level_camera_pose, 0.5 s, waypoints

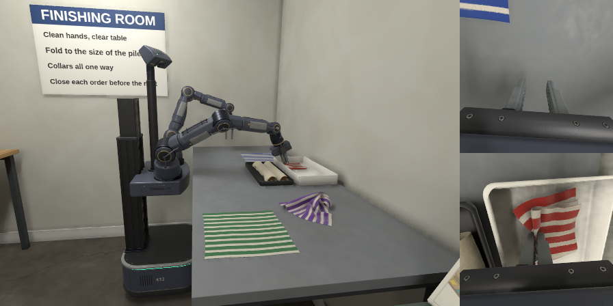R 334 369 1376, 42 91 6, 90 -42 14, 3. L -2 299 1824, 0 100 0, -99 0 -15, 32. Base. Camera 401, 0 22 97, 100 -1 0
R584592594542591506590458514003 L499575706500600500401500485032 B500500500

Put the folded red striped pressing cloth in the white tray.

R583592594539592506591460514026
